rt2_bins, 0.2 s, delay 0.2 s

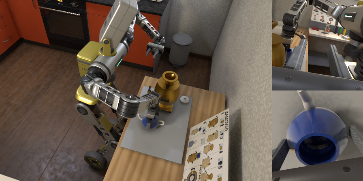R 367 -102 59, -1 0 -100, -11 99 0, 110. L 230 231 277, 1 -99 12, -100 -1 0, 40. Base. Camera 550 -925 1202, -23 65 -73, 93 38 5

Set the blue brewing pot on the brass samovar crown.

0 128 128 127 128 128 128 0 128 128 128 128 128 128 163 128 128 128
